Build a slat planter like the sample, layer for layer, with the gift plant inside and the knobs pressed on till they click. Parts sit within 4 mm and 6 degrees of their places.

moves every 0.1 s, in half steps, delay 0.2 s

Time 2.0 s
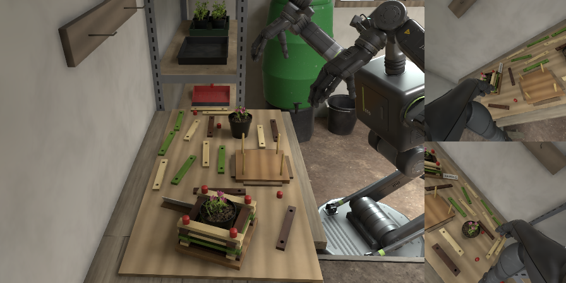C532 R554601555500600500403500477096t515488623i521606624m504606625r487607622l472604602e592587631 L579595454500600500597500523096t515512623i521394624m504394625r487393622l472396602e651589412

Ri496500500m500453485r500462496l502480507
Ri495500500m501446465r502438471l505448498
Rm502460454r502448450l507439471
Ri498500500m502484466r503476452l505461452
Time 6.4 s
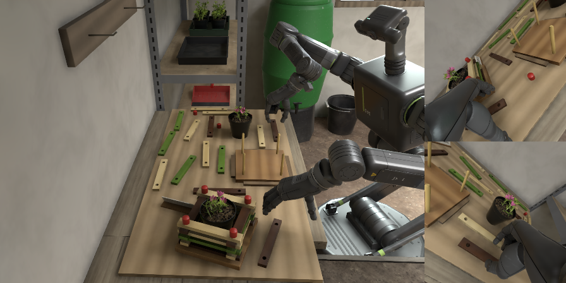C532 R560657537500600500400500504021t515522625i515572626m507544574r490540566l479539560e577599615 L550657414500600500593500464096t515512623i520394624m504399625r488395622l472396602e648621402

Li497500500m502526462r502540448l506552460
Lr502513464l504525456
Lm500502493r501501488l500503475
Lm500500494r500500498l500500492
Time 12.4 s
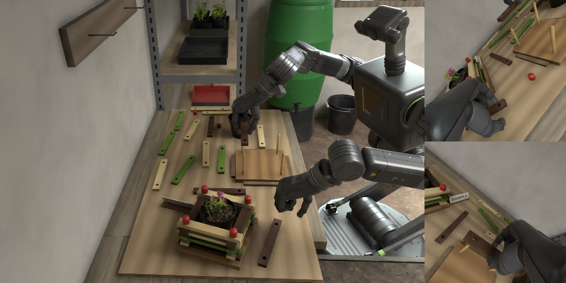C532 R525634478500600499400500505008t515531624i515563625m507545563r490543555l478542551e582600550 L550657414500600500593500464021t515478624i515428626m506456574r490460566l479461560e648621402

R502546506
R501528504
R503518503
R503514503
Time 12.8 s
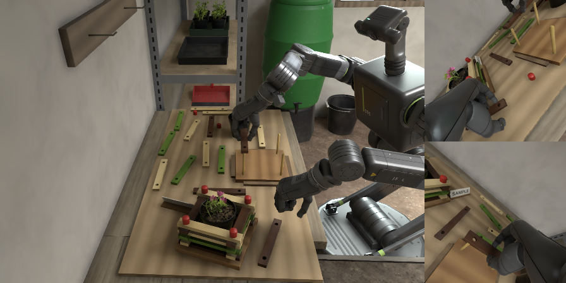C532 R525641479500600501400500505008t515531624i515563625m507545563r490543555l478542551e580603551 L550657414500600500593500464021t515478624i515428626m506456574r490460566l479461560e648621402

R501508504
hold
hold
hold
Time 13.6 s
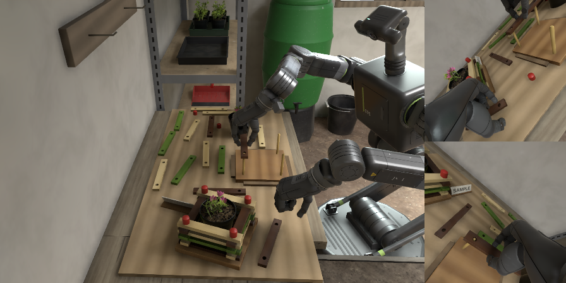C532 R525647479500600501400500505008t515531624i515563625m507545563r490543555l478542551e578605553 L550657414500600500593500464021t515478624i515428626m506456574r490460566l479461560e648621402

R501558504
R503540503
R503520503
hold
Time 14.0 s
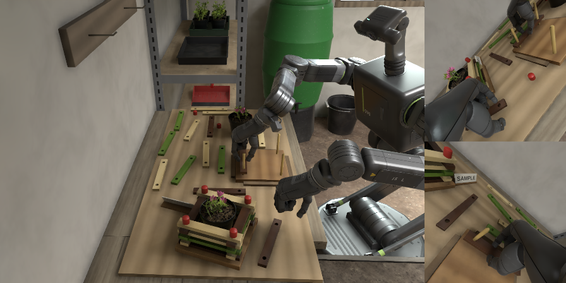C532 R525661479500600501400500505008t515531624i515563625m507545563r490543555l478542551e575614554 L550657414500600500593500463021t515478624i515428626m506456574r490460566l479461560e648621402

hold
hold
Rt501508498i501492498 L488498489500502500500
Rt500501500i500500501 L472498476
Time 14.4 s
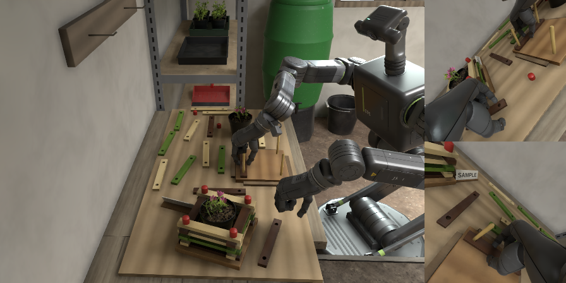C532 R525664479500600501400500505008t515531624i515562625m507545563r490543555l478542551e575615554 L550657414500600500593500464021t515478624i515428626m506456574r490460566l479461560e648621402

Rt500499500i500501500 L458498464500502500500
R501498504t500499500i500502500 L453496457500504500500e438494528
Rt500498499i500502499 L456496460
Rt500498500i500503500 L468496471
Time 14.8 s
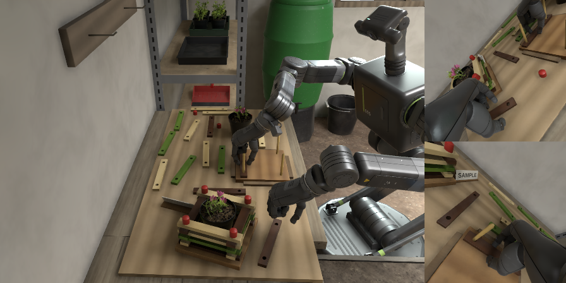C532 R525664479500600501400500505010t515529625i515564626m507545563r490543555l478542551e575615554 L543657407500600500593500462021t515478624i515428626m506456574r490460566l479461560e642621404

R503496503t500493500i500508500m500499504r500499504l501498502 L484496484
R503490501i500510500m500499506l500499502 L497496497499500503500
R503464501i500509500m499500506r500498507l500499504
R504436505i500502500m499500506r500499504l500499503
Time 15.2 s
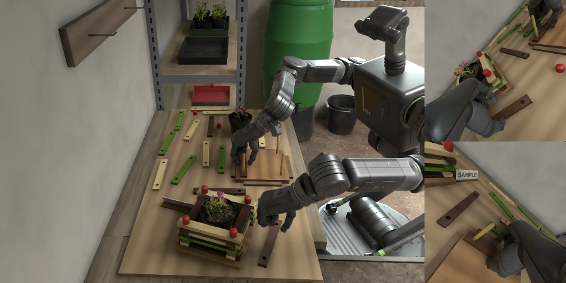C532 R525664479500600501400500505017t515524624i515569625m507544565r490542558l478541552e575615554 L537657402500600501592500461021t515478624i515428626m506456574r490460566l479461560e632620409

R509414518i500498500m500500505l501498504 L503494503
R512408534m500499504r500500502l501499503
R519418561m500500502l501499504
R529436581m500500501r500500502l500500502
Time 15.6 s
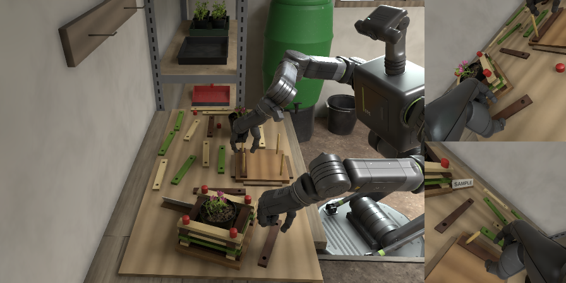C532 R525653480500600501400500505022t515522624i515574625m506544572r490541562l478540556e576609555 L537657402499600500592501461021t515478624i515428626m506456574r490460566l479461560e633620409

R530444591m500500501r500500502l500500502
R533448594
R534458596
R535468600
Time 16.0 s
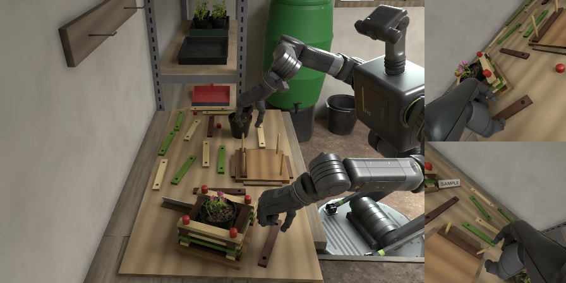C532 R531636498500600501400500505022t515521624i515572625m506543574r490540565l479539559e573600572 L537657402499600500592501461021t515478624i515428626m506456574r490460566l479461560e633620409

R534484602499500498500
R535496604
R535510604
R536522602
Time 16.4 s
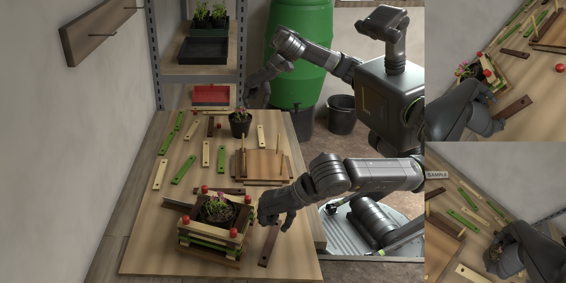C532 R538631519500600500400500505022t515521624i515572625m506543574r490540566l479539560e573596593 L537657402499600500592501461021t515478624i515428626m506456574r490460566l479461560e633620409

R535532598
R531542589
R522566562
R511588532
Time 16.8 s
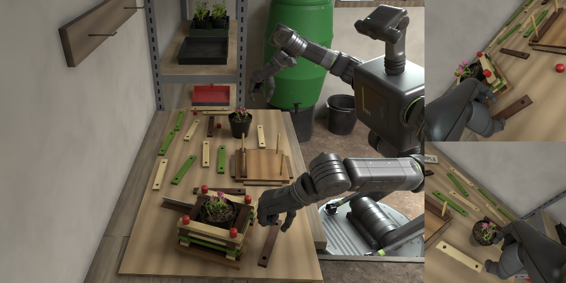C532 R545636540500600500400500505022t515521624i515572625m506543574r490540566l479539560e576600615 L537657402499600500592501461021t515478624i515428626m506456574r490460566l479461560e633620409

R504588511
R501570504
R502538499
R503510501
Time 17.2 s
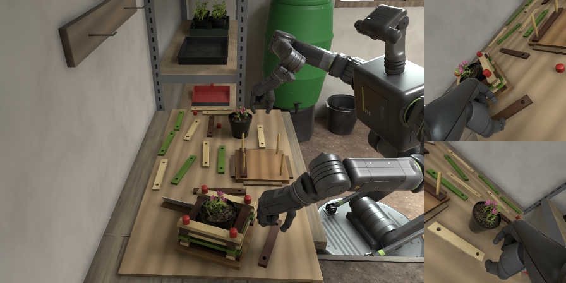C532 R547652547501600500400501505022t515521624i515572625m506543574r490540566l479539560e577609625 L537657402500600500592501461021t515478624i515428626m506456574r490460566l479461560e633620409

hold
hold
R501498502
hold
R501498502
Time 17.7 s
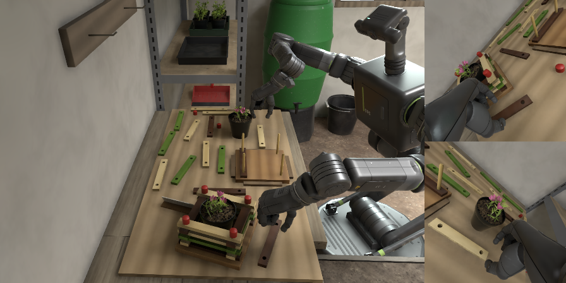C532 R547657546501600501400501505022t515521624i515572625m506543574r490540566l479539560e576612625 L537657402499600500592501461021t515478624i515428626m506456574r490460566l479461560e633620409

R498498501
hold
hold
hold
L501522504499500498500t500497499i500503499
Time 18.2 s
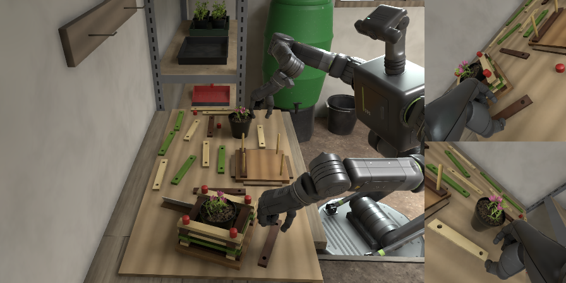C532 R546657546501600501400501505022t515521624i515572625m506543574r490540566l479539560e576612625 L537657402499600500592501461021t515478624i515428626m506456574r490460566l479461560e633620409

L501548504t501491498i501508498m500500498r500500498l500500499
L501554502t500497500i500503500m500501500r500500499l500501500
L503544501t500493499i500506499m500500498r500500498l500500499
L503522503t499504501i499497501m500500501r500500501l500500501
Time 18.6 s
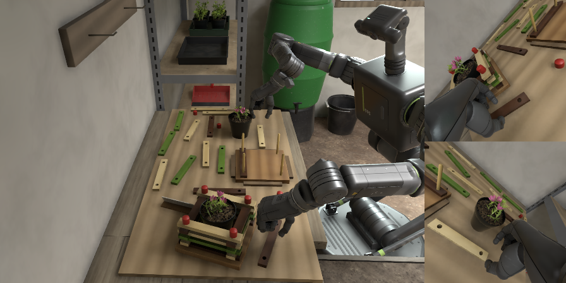C532 R546657546501600501400501505022t515521624i515572625m506543574r490540566l479539560e576612625 L537662402500600500592500461016t515475624i516432625m506456574r490460566l479461559e633623409

L503506503
Lt500505501i500495501
Lt500503501i499495501
Lt500498501i499500501
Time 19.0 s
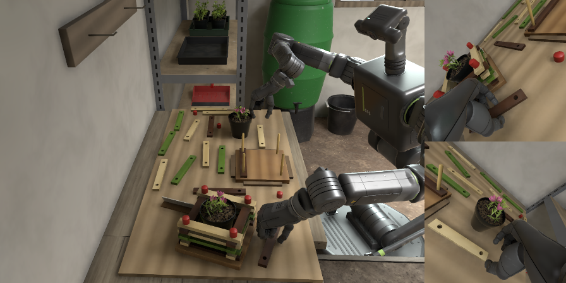C532 R546657546501600501400500505022t515521624i515572625m506543574r490540566l479539560e576612625 L537668402500600500592500461014t515474624i515433625m506457574r490460566l479461560e633625408

L501498502t500495500i499503500
Lt500494500i500505500
L502498499t500493500i500506500
Lt500494500
Lt500499499i500503499
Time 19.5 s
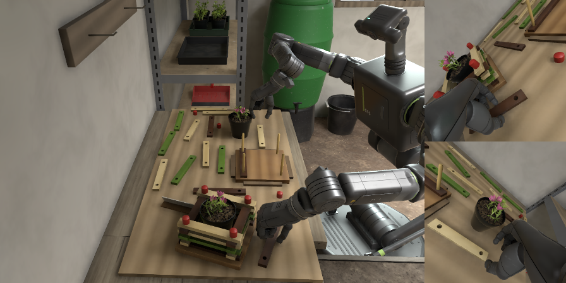C532 R546657546501600501400501505022t515521624i515572625m506543574r490540566l479539560e576612625 L537668402500600500592500461012t515472625i515434625m506457574r490460566l479461560e633625408

L503502501t501493498i501508498m500500499r500500499l500500499
L503502501t501487496i502514496m500500497r500500497l501500497
Lt502483494i503518494
Lm500500497r500500497l501499497
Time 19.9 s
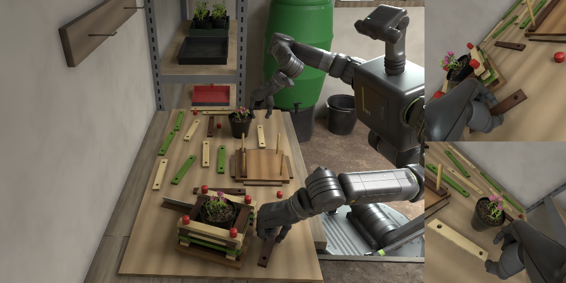C532 R546657546501600501400501505022t515521624i515572625m506543574r490540566l479539560e576612625 L537668402500600500592500461008t515469625i515436626m506456574r490460566l478461560e633625408

Lt501484495i503518494m500500497r500500497l501500497
Lm500500497r500500497l500500498
Lm500500497r500500497l500500498
hold
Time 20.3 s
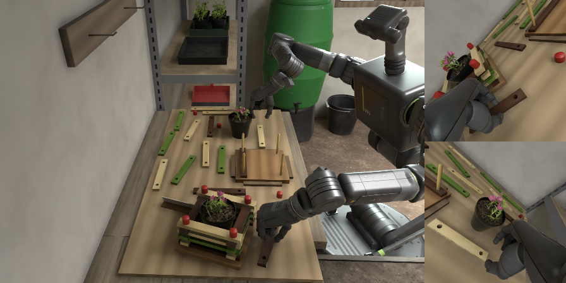C532 R546657546501600501400501505022t515521624i515572625m506543574r490540566l479539560e576612625 L537668402500600500592500461006t515467624i515436626m506456570r490460562l479461556e633625408

L504496501m500500497r500499497l500499498
L505470502
L505440509500498500500m500500497l500499498e497468503
L507416532500496500500t502484495i503518494r499499499
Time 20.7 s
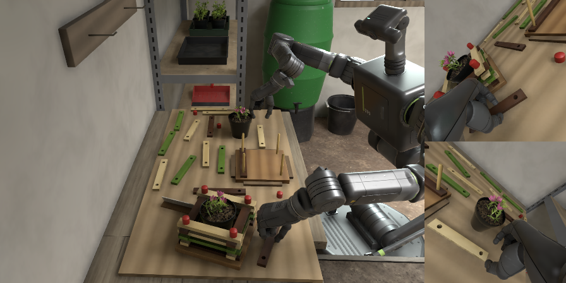C532 R546657546501600501400501505022t515521624i515572625m506543574r490540566l479539560e576612625 L537668402500600500592500461007t515467624i515436626m507456567r491460559l479460554e633625408

L513414555500494500500
L519430578500490500500m500499499r499499499l500499499
L523454594499488498500
L523468602499488498500
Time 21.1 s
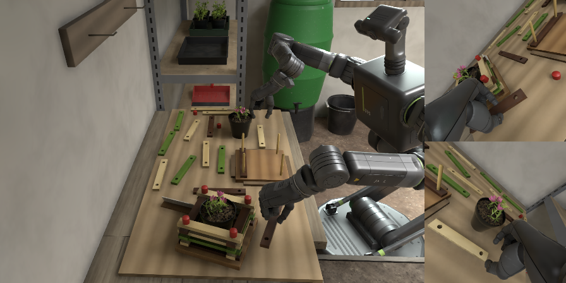C532 R546657546501600501400501505022t515521624i515572625m506543574r490540566l479539560e576612625 L538653408500600500593500463007t515468624i515436626m507456564r490459557l478459552e635618408

L524474604500488500500r500499499e516474498
L527476605500488500500
L527474605500488500500
L525476606502486499500
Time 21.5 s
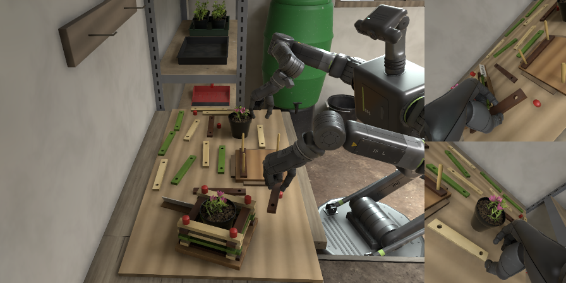C532 R546657546501600501400501505022t515521624i515572625m506543574r490540566l479539560e576612625 L543646429501600499596499472007t515468624i515436626m507455563r490458556l478458551e640613406

L525474606502486499500
L525474606500488500500e476466523
L526476603500488500500e472460529
L526476603502486499500e466460535
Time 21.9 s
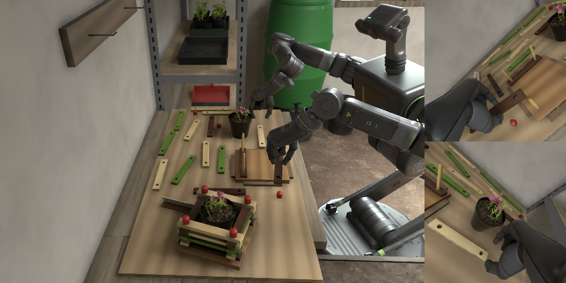C532 R546657546501600501400501505022t515521624i515572625m506543574r490540566l479539560e576611625 L548641451500600500598499481007t515468624i515436626m507455563r490457556l478458551e639608409

R503496501 L523474602502486499500e463462539
L521478590500490500500e467462539
L518484570500492500500e472470535
L511492538
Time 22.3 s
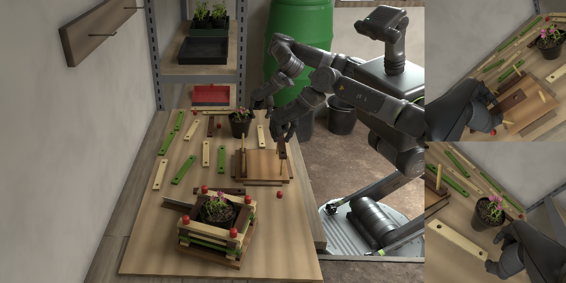C532 R546657546501600501400501505022t515521624i515572625m506543574r490540566l479539560e576612625 L553636473500600500600499491007t515468624i515436626m507455563r490457556l478458551e632600415

L505494513
hold
hold
L502498499
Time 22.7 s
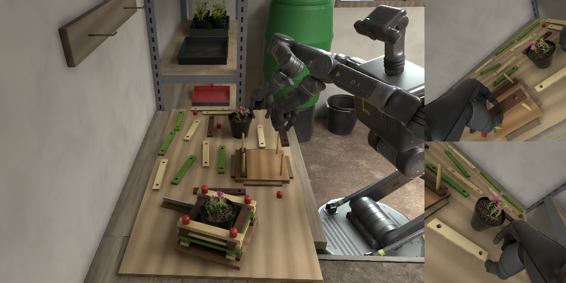C532 R546657547501600500400501505022t515521624i515572625m506543574r490540566l479539560e576612625 L555634483501600500600499495007t515468624i515436626m507455563r490457556l478458551e629595420

hold
hold
L501500497
hold
L502498499
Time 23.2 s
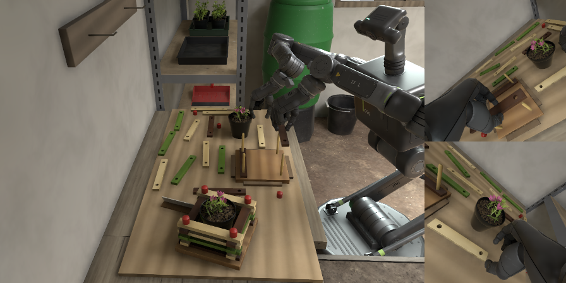C532 R546657546501600500400501505022t515521624i515572625m506543574r490540566l479539560e576612625 L555634483501600500600499495007t515468624i515436626m507455563r490457556l478458551e629595420

hold
hold
R502524499498502501500t500501500 L504522501498498501500
R502548499t500506499i500496499m500500499l500500499 L505542502
R502554499t500502500i500499500m500501500l501500500 L503544501
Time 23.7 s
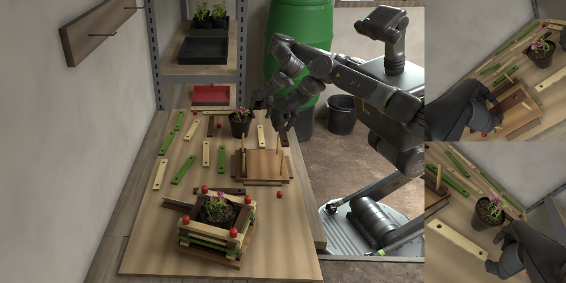C532 R546657546500600500400500505022t515521624i515572625m506543574r490540566l479539560e576612625 L555634483500600500600500495007t515468624i515436626m507455563r490457556l478458551e629596420

R502542499t500503500i500498500m500501500 L502530499
R502524499t501507499i501493499m500500498r500500498l500500498 L502520499
Rt500499500i500501500m500499500r500500501l499500500 L503514501
R503502501t500506499i500495500r500500499l500500499 L503508501
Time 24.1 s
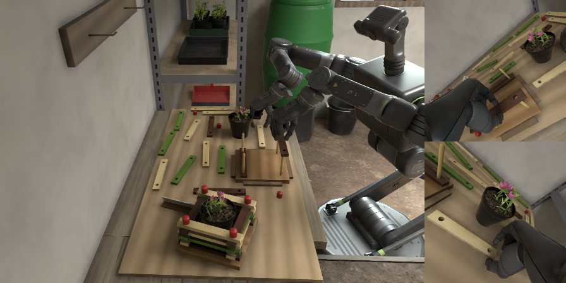C532 R546668546500600500400500506017t515525624i515570625m506544574r490540566l479539560e575617625 L555643483501600499600499495007t515468624i515436626m507455563r490457556l478458551e628599419

Rt500497501i499503501m500500502r500500501l500500501
Rt500496501
Rt500495501i499504501 L502498499
Rt500501501i499500501 L502502499t502485495r500499500
